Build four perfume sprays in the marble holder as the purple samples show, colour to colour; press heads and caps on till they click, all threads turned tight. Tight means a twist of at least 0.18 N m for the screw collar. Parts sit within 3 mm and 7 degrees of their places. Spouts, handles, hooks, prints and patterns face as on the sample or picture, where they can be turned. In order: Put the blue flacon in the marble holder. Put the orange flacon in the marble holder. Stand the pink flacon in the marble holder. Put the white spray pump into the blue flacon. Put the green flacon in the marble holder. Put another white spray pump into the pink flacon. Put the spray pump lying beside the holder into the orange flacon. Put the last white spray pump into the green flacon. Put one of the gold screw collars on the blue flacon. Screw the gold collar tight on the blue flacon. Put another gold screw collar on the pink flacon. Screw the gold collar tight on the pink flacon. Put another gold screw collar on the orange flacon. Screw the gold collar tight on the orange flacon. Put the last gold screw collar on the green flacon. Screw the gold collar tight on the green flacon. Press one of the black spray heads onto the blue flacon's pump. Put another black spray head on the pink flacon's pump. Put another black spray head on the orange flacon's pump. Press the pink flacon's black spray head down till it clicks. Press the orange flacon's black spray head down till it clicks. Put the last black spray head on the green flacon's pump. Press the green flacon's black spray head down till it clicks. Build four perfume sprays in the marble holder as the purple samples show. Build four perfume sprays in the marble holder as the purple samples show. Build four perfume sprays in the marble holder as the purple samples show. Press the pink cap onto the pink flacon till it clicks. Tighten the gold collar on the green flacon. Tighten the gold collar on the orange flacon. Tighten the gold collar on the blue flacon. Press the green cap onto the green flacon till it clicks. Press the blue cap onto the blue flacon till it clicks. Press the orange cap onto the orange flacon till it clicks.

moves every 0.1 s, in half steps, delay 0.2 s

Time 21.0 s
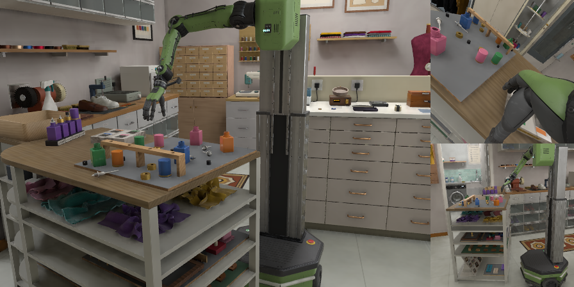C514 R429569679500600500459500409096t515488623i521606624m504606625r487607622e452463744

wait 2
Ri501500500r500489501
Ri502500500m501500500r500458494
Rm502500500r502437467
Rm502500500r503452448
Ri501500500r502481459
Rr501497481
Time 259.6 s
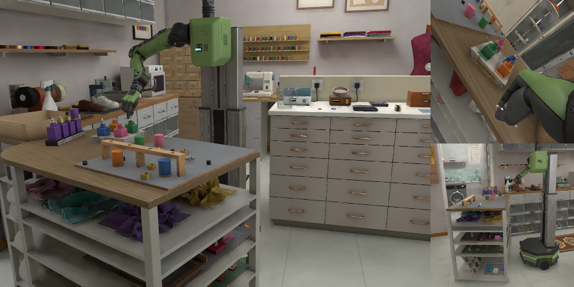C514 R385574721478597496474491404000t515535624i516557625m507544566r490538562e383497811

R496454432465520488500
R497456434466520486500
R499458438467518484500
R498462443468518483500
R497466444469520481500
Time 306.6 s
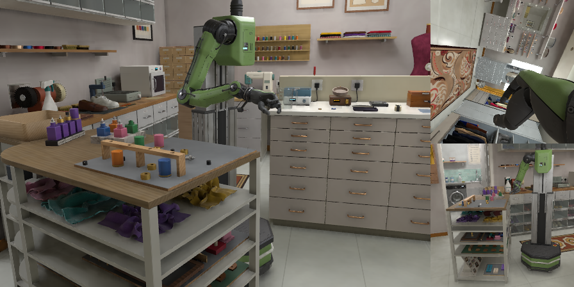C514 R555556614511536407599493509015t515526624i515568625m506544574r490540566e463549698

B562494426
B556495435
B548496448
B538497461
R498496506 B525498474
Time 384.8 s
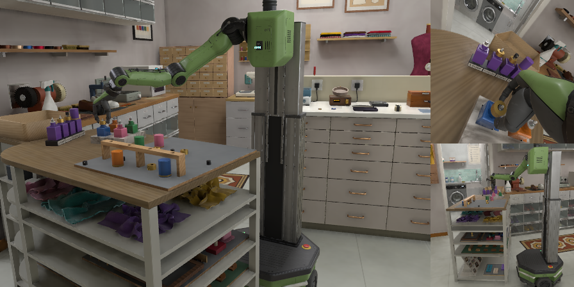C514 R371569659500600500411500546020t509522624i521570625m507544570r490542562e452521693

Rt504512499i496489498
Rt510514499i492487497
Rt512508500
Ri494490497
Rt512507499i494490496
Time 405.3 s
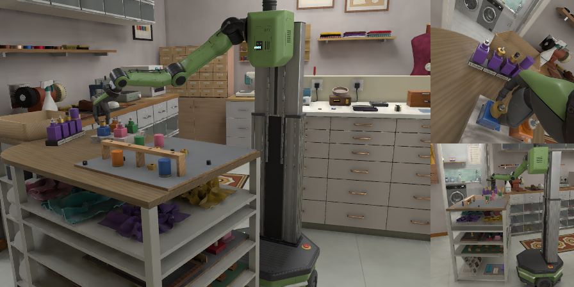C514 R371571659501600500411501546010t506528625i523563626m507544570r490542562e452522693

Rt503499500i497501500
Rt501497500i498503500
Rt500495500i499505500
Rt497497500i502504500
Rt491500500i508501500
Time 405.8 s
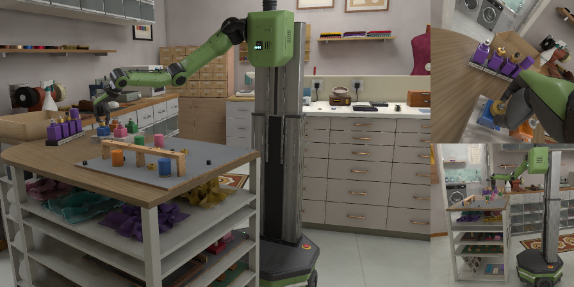C514 R371571659501600500411501546016t514525625i515567625m507544570r490542562e452522693

Rt486504500i514496500
Rt485508500i514492500
Rt492509499i508492499
Rt502511499i500490498
Rt509513499i494488497
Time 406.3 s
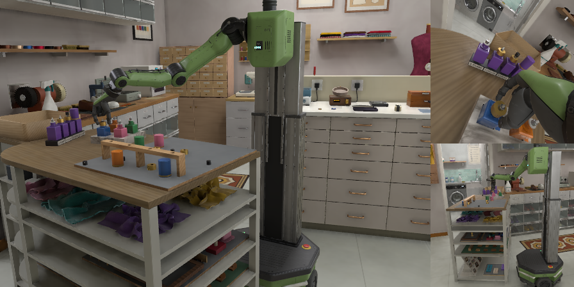C514 R371571659501600500411501546015t500526625i529566626m507544570r490542562e452522693

Rt510512498i492486496
R502500501t511507499i493490497
Rt511506499
Rt512507499i493490496
R502500501500500500500t512509498i493490496
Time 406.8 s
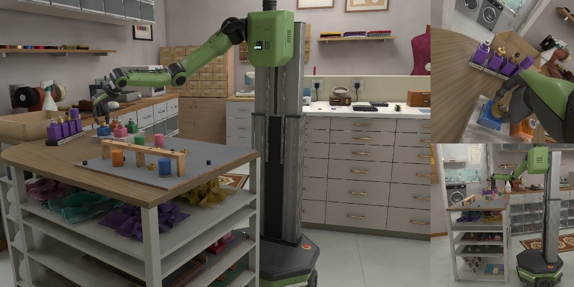C514 R371571658500600500411501546003t501534624i529560625m507544570r490542562e452522693

Rt513510497i493490495
Rt512511496i493489495
R501500498t511513496i494488496
Rt510514496i496487496
Ri498487496
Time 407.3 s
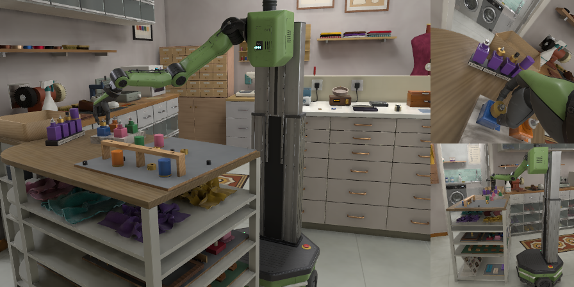C514 R371571659500600500411500546012t509528625i522564625m507544570r490542562e452522693

Rt502498500i498502500
Rt500495499i499505500
R500500500t498496499i501505500
Rt493498500i506502500
Rt487502500i512497500
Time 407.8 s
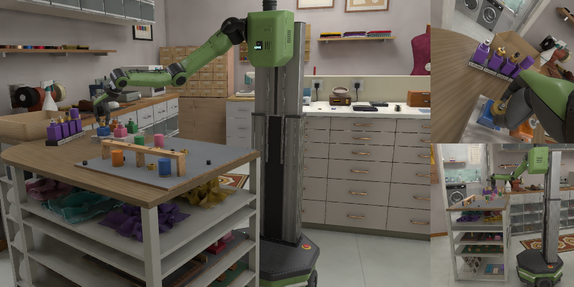C514 R371571659500600500411500546017t515524624i515568625m507544570r490542562e452522693

Rt484507500i514493500
Rt489509500i511492500
Rt497510500i503491499
Rt506512499i495489497
Rt511513499i492486496
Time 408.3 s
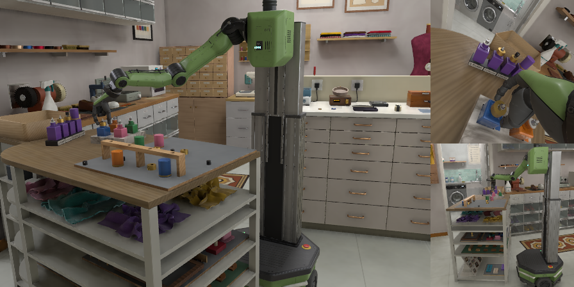C514 R371571659500600500411500546012t498528624i531564626m507544570r490542562e452522693

Rt512508500i493490497
hold
Rt512507499i494490496
Rt512508497i494489495
Rt513509497i493489495
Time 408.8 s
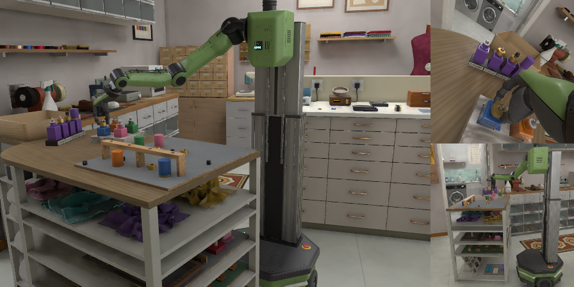C514 R371571659500600500411500546005t502533625i529561626m507544570r490542562e452522693

Rt513510496i493489495
Rt513511497i493489496
Rt513512497i494488496
Rt513513496
Rt505497500i497502500
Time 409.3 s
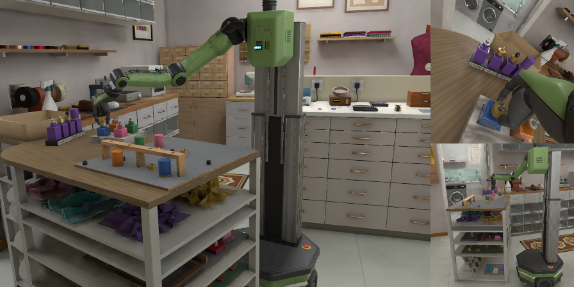C514 R371571659500600500411500545011t506529624i521564625m507544570r490542562e453522693

Rt501492500i499507500
Rt500492501i499508501
Rt496495500i503505500
Rt490500500i509500500
R502500501t485505500i514495500
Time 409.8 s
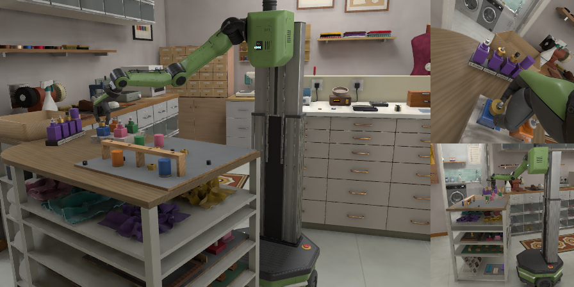C514 R371571659500600500411500546018t514524624i515568625m507544570r490542562e452522693

Rt486508500i514492500
Rt493509500i506492500
Rt503511500i498490499
Rt510513499i493487497
Rt511512499i493487496
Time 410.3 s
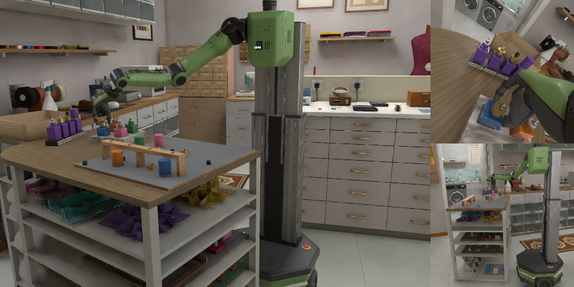C514 R371571659500600500411500546009t497529624i532562625m507544570r490542562e453522693

Rt512507499i494490496
Ri493490496
Rt512507498i493490495
Rt513508498i493490496
Rt514509497i493490495
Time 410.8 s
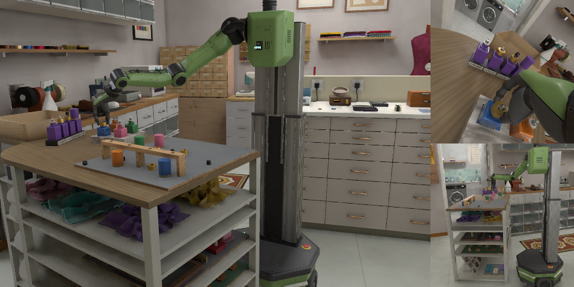C514 R371571659500600500411500546004t501533624i529560626m507544570r490542562e453522693

Rt514509497i493490496
Rt514510497i493489496
Rt510508497
Ri498493498
Rt504491502i498510502
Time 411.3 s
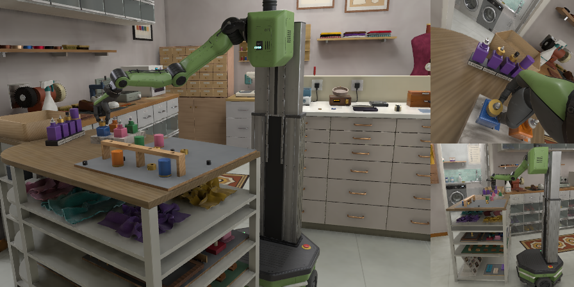C514 R371571659501600500411500546003t510533623i519559624m507544570r490542562e453522693

Rt504488502i499513502
Rt502490501i501511501
Rt494497500i507504500
R500500500t487503500i513497500
Rt484507500i514493500
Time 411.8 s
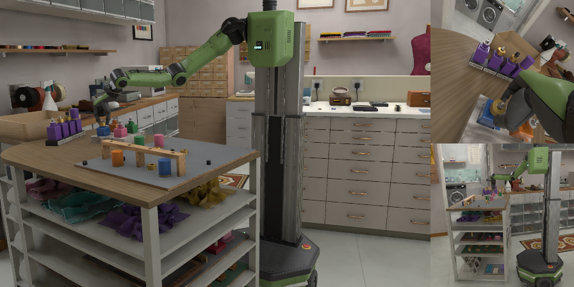C514 R371571659500600500411500546019t514523624i516569625m507544570r490542562e453522693

Rt490508500i509492500
Rt499510500i501491499
Rt508512499i495488497
Rt511513498i492486496
Rt512508500i494490497
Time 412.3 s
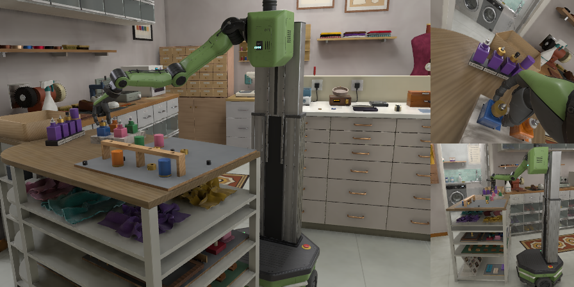C514 R371571659500600500411501546007t498531624i532561625m507544570r490542562e452522693

Rt511507500i493490497
Rt511507499i493490496
Rt512508498i493490496
Rt513508497i493490495
Rt514509497i493489495
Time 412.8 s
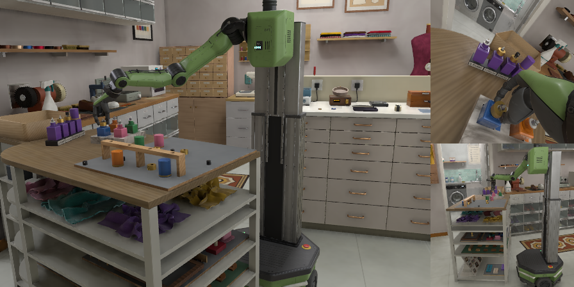C514 R371571659500600500411500546005t502533624i527561626m507544570r490542562e452522693

Rt515510497i494489496
Ri496491497
Rt509508497
Rt504492501i498508502
Rt503489501i498512502
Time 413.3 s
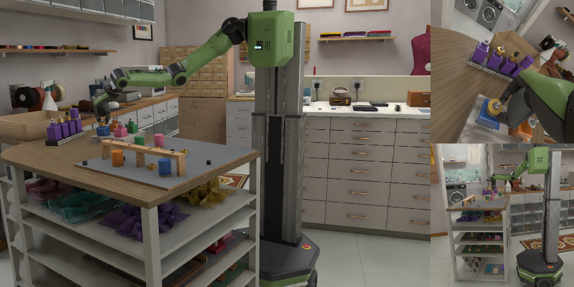C514 R371571659501600500411501546003t511533623i517558624m507544570r490542562e453522693

Rt503490501i499511501
R500500497t497495500i504505500
Rt489501500i511499500
Rt485506500i515494500
Rt487508500i513492500
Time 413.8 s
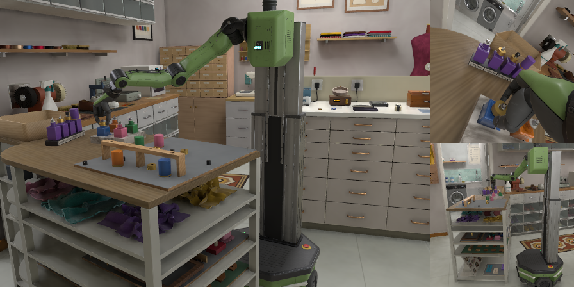C514 R371571658500600500411501546019t513523624i516569625m507544570r490542562e452522693

Rt496509500i505492499
Rt505511500i497489498
Rt510513499i492487496
Rt512508500
Ri493490497
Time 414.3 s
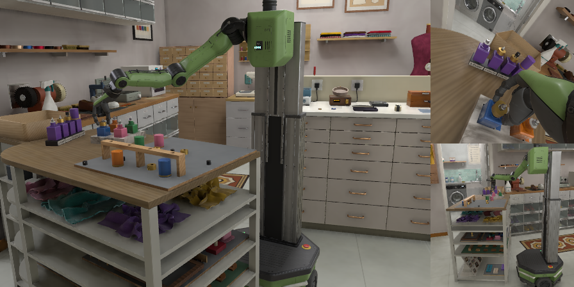C514 R371571658500600500411501546004t499533624i532559625m507544570r490542562e452522693

Rt512507499
Rt512508498i492490496
Rt512508497
Rt513509497i492489495
Rt514510497
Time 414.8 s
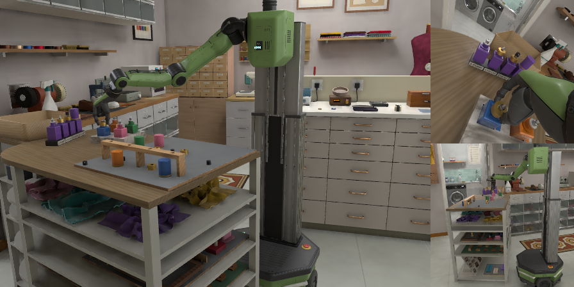C514 R371571659500600500411501546006t502532624i527561626m507544570r490542562e452522693

Rt515511497i495489496
Rt510509497i497491497
Rt504494501i496506501
Rt503491501i497510501
Rt503490501i498511501
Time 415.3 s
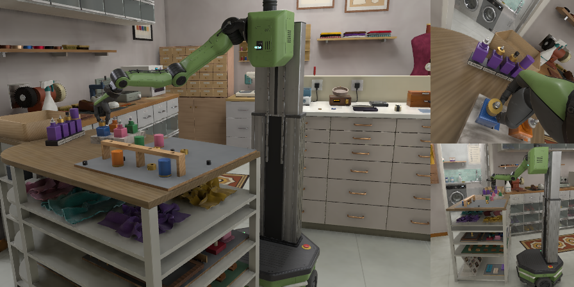C514 R371571659501600500411501546004t512533623i517559624m507544570r490542562e453522693

Rt500494500i502506500
Rt492499500i509501500
R502500501t486504500i514496500
Rt485508500i514493500
Rt491508500i508492500
